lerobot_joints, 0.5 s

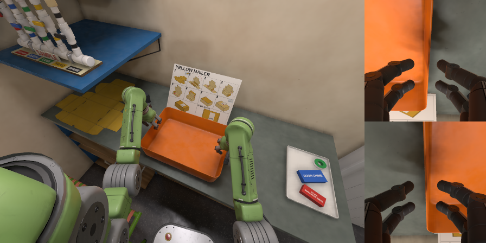R joints -17 -13 51 85 45 -139 -13, 502 -105 919, 27 -5 -96, 18 98 0, 34, tips 18 -24 146, 18 26 146, -18 25 146, -18 -25 146. L joints 15 -5 63 54 49 -121 -72, 576 303 919, 27 -5 -96, 18 98 0, 33, tips 18 25 146, 18 -24 146, -18 -24 146, -18 24 146. Torso joints 716. Base. Head 14 50. Camera 107 19 1559, 62 15 -77, 24 -97 0
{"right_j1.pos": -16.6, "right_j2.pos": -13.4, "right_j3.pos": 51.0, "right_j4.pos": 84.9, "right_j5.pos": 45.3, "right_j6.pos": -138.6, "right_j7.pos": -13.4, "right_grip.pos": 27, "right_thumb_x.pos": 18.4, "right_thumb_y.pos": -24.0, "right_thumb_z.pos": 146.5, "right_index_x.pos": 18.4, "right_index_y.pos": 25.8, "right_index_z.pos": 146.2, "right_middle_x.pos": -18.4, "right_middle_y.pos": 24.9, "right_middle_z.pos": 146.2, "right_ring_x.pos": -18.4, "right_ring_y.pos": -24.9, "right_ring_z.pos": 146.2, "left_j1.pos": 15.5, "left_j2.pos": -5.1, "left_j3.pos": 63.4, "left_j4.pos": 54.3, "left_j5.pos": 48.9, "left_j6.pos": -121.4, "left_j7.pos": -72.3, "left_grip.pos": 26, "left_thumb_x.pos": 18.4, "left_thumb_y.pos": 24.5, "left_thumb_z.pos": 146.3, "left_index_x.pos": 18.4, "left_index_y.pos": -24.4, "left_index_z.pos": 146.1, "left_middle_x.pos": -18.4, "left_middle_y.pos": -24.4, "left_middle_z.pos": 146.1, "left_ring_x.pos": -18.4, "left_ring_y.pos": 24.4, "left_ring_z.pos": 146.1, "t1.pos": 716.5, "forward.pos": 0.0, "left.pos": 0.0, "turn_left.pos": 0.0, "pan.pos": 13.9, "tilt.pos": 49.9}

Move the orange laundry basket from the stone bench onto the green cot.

{"right_j1.pos": -16.6, "right_j2.pos": -11.4, "right_j3.pos": 43.8, "right_j4.pos": 84.7, "right_j5.pos": 38.8, "right_j6.pos": -128.6, "right_j7.pos": -19.8, "right_grip.pos": 23, "right_thumb_x.pos": 18.4, "right_thumb_y.pos": -23.3, "right_thumb_z.pos": 146.6, "right_index_x.pos": 18.4, "right_index_y.pos": 23.0, "right_index_z.pos": 146.0, "right_middle_x.pos": -18.4, "right_middle_y.pos": 22.4, "right_middle_z.pos": 146.0, "right_ring_x.pos": -18.4, "right_ring_y.pos": -22.4, "right_ring_z.pos": 146.0, "left_j1.pos": 15.4, "left_j2.pos": -4.2, "left_j3.pos": 57.5, "left_j4.pos": 54.3, "left_j5.pos": 44.5, "left_j6.pos": -113.9, "left_j7.pos": -76.5, "left_grip.pos": 21, "left_thumb_x.pos": 18.4, "left_thumb_y.pos": 23.0, "left_thumb_z.pos": 146.9, "left_index_x.pos": 18.4, "left_index_y.pos": -23.0, "left_index_z.pos": 146.5, "left_middle_x.pos": -18.4, "left_middle_y.pos": -23.0, "left_middle_z.pos": 146.5, "left_ring_x.pos": -18.4, "left_ring_y.pos": 23.0, "left_ring_z.pos": 146.5, "t1.pos": 716.5, "forward.pos": 0.1, "left.pos": 0.0, "turn_left.pos": 0.0, "pan.pos": 13.8, "tilt.pos": 49.8}
